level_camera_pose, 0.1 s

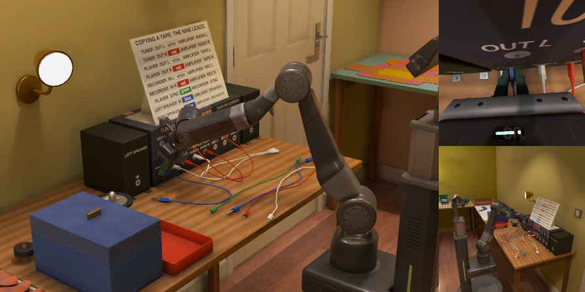R -184 883 2107, -39 87 31, 61 0 79, 13. Base. Camera 1738, 0 35 94, 100 1 0
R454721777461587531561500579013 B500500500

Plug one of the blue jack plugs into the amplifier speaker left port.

R454720777460586530561500580023 B501500500
